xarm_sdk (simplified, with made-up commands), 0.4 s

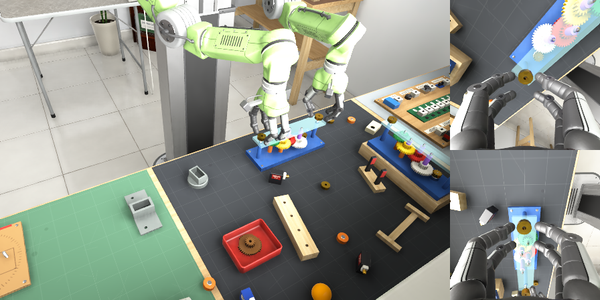R 421 -35 101, 0 5 -100, -100 -1 0, 32, tips 18 -24 147, 18 24 147, -18 23 147, -18 -24 147. L 410 171 102, -3 4 -100, -74 -67 0, 32, tips 18 24 147, 18 -24 147, -18 -23 146, -18 24 146. Base. Camera 953 -506 688, -61 39 -69, 49 87 6
right.set_servo_cartesian([421.5, -35.1, 100.8, 180.0, 2.8, -89.3])
right.set_gripper_position(214)
right.move_thumb(18.3, -23.5, 146.6)
right.move_index(18.4, 24.2, 146.7)
right.move_middle(-18.4, 23.5, 146.5)
right.move_ring(-18.4, -24.0, 146.5)
left.set_servo_cartesian([409.6, 170.5, 101.6, -180.0, 2.8, -47.7])
left.set_gripper_position(217)
left.move_thumb(18.2, 24.1, 147.1)
left.move_index(18.4, -24.1, 146.5)
left.move_middle(-18.4, -23.3, 146.3)
left.move_ring(-18.4, 24.1, 146.2)
base.move(0.0, 0.0, 0.0)

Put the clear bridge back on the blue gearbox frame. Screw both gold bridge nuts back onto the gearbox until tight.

right.set_servo_cartesian([408.3, -41.6, 99.0, 179.9, 2.9, -38.4])
right.set_gripper_position(144)
right.move_thumb(18.3, -18.5, 146.6)
right.move_index(18.4, 19.2, 146.7)
right.move_middle(-18.4, 18.5, 146.5)
right.move_ring(-18.4, -19.0, 146.5)
left.set_servo_cartesian([403.9, 156.5, 99.4, -180.0, 2.9, 3.1])
left.set_gripper_position(140)
left.move_thumb(18.2, 18.1, 146.1)
left.move_index(18.4, -19.1, 146.5)
left.move_middle(-18.4, -19.3, 146.3)
left.move_ring(-18.4, 20.1, 146.2)
base.move(0.0, 0.1, 0.0)
